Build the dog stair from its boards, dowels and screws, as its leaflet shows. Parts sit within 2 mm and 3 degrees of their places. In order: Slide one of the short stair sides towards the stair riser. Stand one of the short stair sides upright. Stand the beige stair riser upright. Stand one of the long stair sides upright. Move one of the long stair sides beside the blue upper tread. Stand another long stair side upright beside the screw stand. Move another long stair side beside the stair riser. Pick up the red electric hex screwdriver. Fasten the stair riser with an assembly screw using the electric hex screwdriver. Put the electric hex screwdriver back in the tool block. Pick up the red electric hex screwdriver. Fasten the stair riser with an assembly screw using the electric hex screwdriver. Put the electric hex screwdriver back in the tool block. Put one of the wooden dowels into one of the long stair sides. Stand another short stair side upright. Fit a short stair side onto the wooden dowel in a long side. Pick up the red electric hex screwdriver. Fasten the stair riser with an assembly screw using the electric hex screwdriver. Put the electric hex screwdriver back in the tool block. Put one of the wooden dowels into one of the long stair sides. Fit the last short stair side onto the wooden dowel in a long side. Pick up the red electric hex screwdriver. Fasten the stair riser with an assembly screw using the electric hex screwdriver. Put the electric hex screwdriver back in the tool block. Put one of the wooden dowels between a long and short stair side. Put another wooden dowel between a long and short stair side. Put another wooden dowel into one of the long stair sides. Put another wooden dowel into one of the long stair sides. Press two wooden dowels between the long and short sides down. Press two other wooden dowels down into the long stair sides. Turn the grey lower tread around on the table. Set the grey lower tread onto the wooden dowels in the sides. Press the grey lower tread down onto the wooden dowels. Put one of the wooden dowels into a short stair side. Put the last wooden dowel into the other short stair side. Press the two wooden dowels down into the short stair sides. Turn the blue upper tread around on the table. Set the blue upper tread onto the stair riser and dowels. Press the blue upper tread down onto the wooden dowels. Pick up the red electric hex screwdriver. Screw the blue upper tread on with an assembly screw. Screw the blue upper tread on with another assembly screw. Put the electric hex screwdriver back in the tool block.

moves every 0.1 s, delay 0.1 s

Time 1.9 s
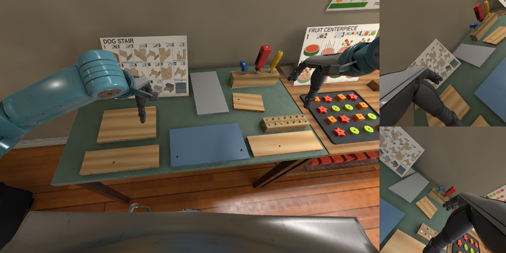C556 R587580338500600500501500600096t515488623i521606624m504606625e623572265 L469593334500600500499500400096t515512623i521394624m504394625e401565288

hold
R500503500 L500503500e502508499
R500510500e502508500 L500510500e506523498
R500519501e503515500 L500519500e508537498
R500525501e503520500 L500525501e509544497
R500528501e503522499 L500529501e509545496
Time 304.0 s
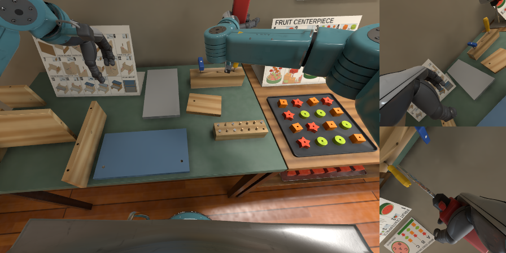C556 R553554391589500546454500589000t511524623i520541608m506530586e578536306 L447565341500600500499500400059t515490624i521416625m504417625e393555284

R501500501499500501500 B468515485
B479510491
B492504496
hold
hold
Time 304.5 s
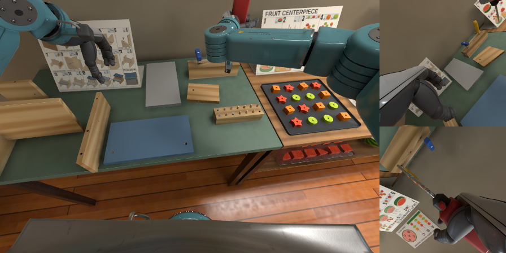C556 R553553391589500547453500589000t511524623i520541608m506530586e579536307 L447565341500600501499501400059t515490624i521416625m504417625e394555285

hold
hold
hold
hold
hold
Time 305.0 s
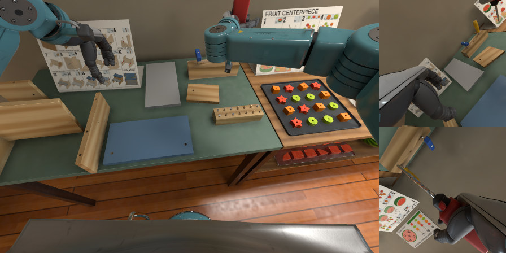C556 R553554391589500546454500589000t511524623i520541608m506530586e578536306 L447565341500600500499500400059t515490624i521416625m504417625e393555284

hold
R497504491500496501500 L509508503500503500500
R495510482500493501500 L519518508500507500500
R494515475500490502500 L529526511500510500500
R493515473500489502500 L533529512500512500500
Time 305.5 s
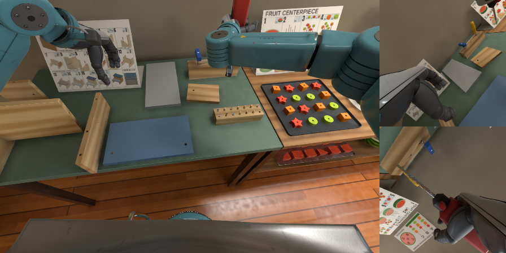C556 R552556388586500551449500586000t511524623i520541608m506530586e582537305 L450569343500600500495500400059t515490624i521416625m504417625e395557285

R491517470499488502500 L536532514501513500500
R491519468499487502500e522505492 L537534515501514500500
R491520467500486502500e522506491 L538535515500514500500
R491521467500486502500e519507491 L538535514500514500500
R491525471500488502500e514510493 L538534514501514500500
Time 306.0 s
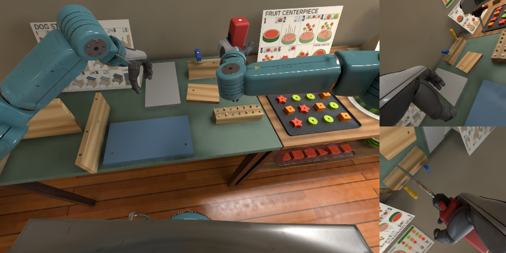C556 R547566371570503571429498570000t511524623i520541608m506530586e596541300 L471587351500600499469499405059t515490624i521416625m504417625e408567291

R493528476500490502500 L538534515501514499500
R495529483499493501500 L537534515500513499500
R497528489499496501500 L536532514501513500500
R499526494 L532528512501512500500
R500524498 L526524510501510500500
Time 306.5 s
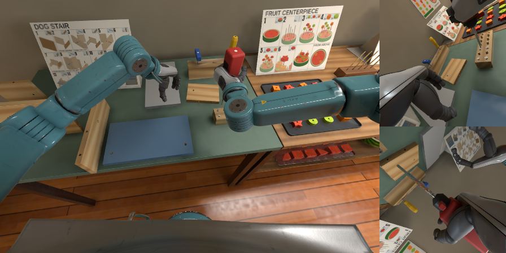C556 R543580362560504580420496560000t511524623i520541608m506530586e599549298 L490604359499600500447499415058t515490624i521416625m504417625e423572295

R500519500 L520518509501507499500
R499515500e495506501 L516514506500505499500
R500508499 L509508503500503500500
hold
R500500499499499500500
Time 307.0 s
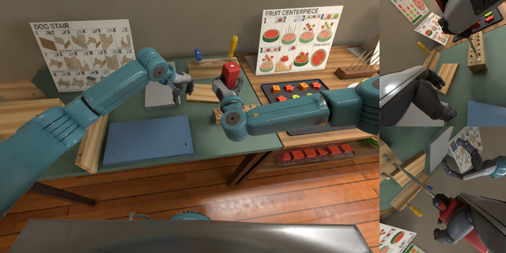C556 R543588362560504580420496560000t511524623i520541608m506530586e597552298 L498612362500600499439499421058t515490624i521416625m504417625e429573296

L500500500
hold
R500502501 L500500500
R501507501
R501509500
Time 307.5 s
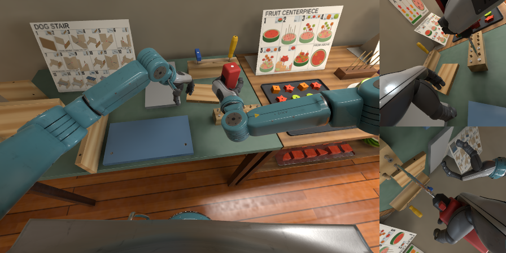C556 R543589362559504580420497560000t511524623i520541608m506530586e597552298 L498612362500600500439500421058t515490624i521416625m504417625e429573296

hold
hold
hold
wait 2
R499500500
hold
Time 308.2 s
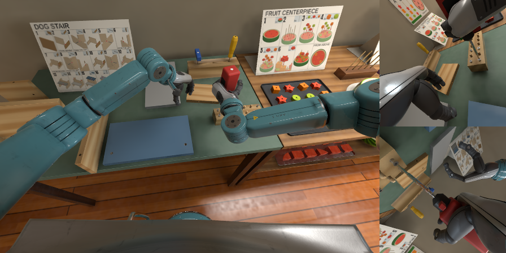C556 R544591362559504580420497559000t511524623i520541608m506530586e597553298 L498612362500600500439500421058t515490624i521416625m504417625e429573296

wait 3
R500501500
R500502500
R500502500
R499502500
R499502500
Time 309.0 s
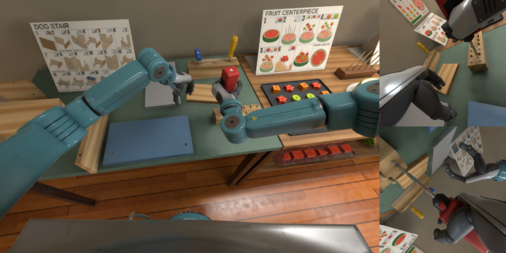C556 R543592362559504580420497560000t511524623i520541608m506530586e597554298 L498612362500600500439500421058t515490624i521416625m504417625e429573296

R500503500
hold
R501504499
hold
hold
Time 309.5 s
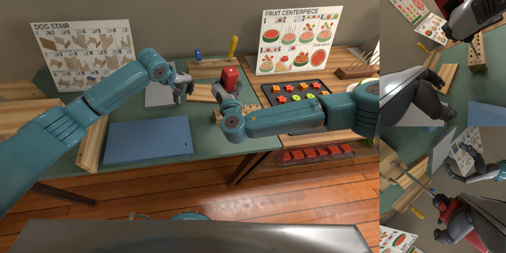C556 R543592362559505580420496559000t511524623i520541608m506530586e597554298 L498612362500600500439500421058t515490624i521416625m504417625e429573296

R500501500
R500502500
hold
R500503500
hold
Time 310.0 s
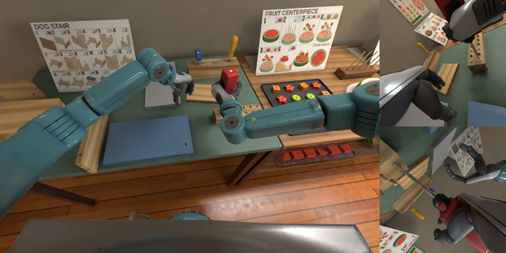C556 R543593362559505580420496559000t511524623i520541608m506530586e597555298 L498612362500600500439500421058t515490624i521416625m504417625e429573296

hold
hold
hold
hold
hold
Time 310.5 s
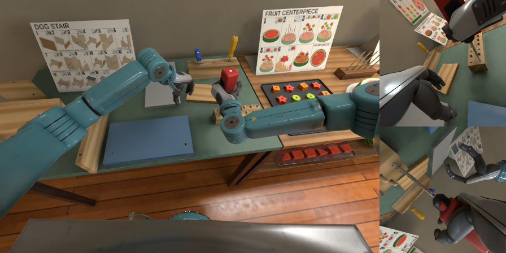C556 R543593362559505580420496559000t510524622i520540608m506530586e597555298 L498612362500600500439500421058t515490624i521416625m504417625e429573296

R501501500
hold
hold
hold
R500500499
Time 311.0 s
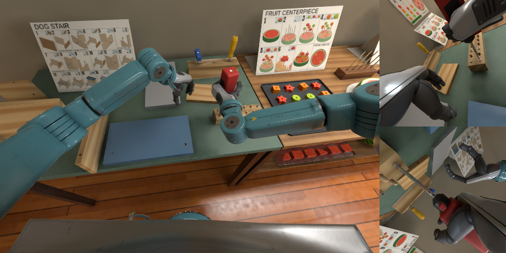C556 R543593362559505580420497559000t510523622i520540608m506530586e597555298 L498612362500600500439500421058t515490624i521416625m504417625e429573296

R500498500
R500496500
R500494500
R500491500
R500488500
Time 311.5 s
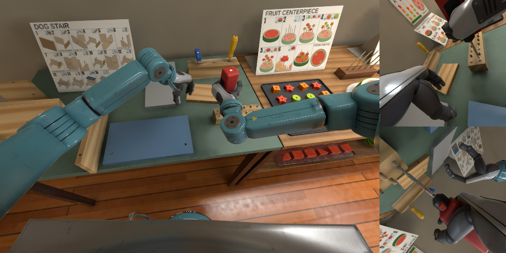C556 R543592362559504580420497559000t510523623i520540608m506530586e597554297 L498612362500600500439500421058t515490624i521416625m504417625e429573296

R500485500
R500483500
R499482500
R500481500
R500481500e502488501
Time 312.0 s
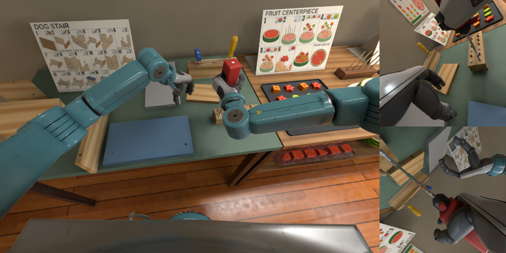C556 R543585362559504580420497559000t510523623i520540608m506530586e599551298 L498612362500600500439500421058t515490624i521416625m504417625e429573296

R500482500e502488501
R500487500e501491501
R500491500
R500495500
hold
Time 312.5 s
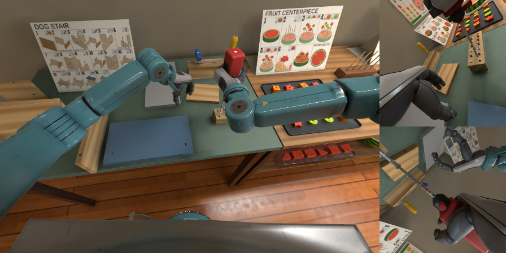C556 R543577362559504580420497559000t510523623i520540608m506530586e600546298 L498612362500600500439500421058t515490624i521416625m504417625e429573296

hold
hold
L491492496500497500500
L481483493500494500500
L473475489500490499500
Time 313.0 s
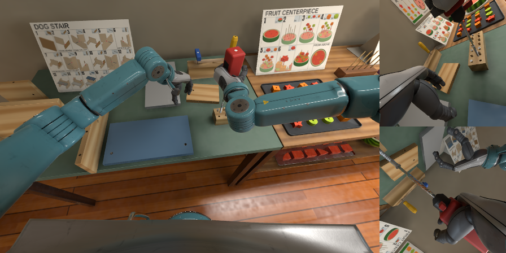C556 R543577362559504580420497559000t510523623i520540608m506530586e600546298 L496610361500600500441500419058t515490624i521416625m504417625e428573296

L468471487500488500500
L465468486500488500500e469489493
L463467485500487500500
L463466485500487500500
L463466485499487500500
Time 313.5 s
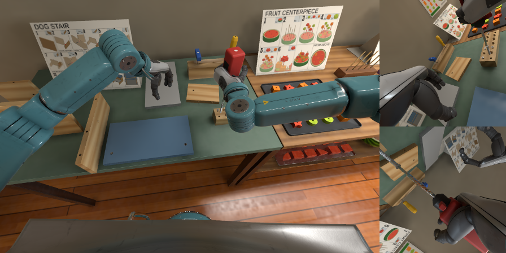C556 R543577362559504580420497559000t510523623i520540608m506530586e600546298 L479594354500600501460501408058t515490624i521416625m504417625e413569292

L463466485499486500500
L462466485499486500500
L463466485499487500500
L464467486499487500500
L468470487500488501500
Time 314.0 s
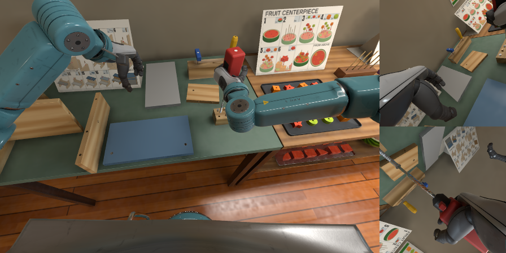C556 R543577362559504580420497559000t510523623i520540608m506530586e600546298 L459577346501600501483501402058t515490624i521416625m504417625e401562287

L472474489500490501500
L477479491499492500500
L481484493499493500500
L489490496
hold
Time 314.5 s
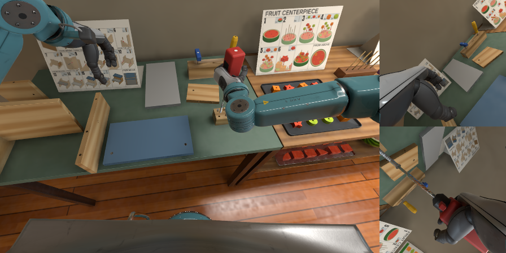C556 R543577362559504580420497559000t510523623i520540608m506530586e600546298 L447565341500600501499501400058t515490624i521416625m504417625e394556284

hold
hold
B500503502
B498511507
B495522514
B492534521
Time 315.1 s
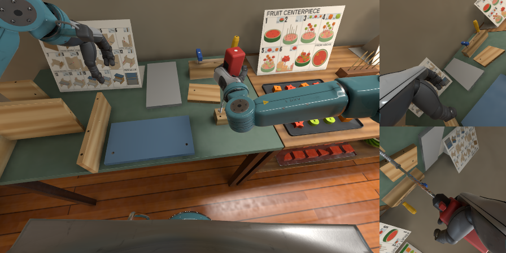C556 R543577362559504580420497559000t510523623i520540608m506530586e599546298 L446565341500600500499500400058t515490624i521416625m504417625e392556284

B490544527
B489552532
B487558535
B486561538
B485562539
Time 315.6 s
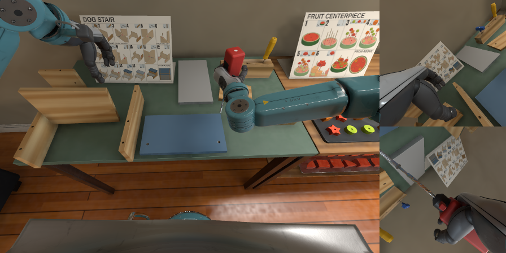C556 R543577362559504580420497559000t510524623i520540608m506530586e600546298 L446565341500600500499500400058t515490624i521416625m504417625e393556284

B485562538
B486559536
B488553533
B490545529
B492536523
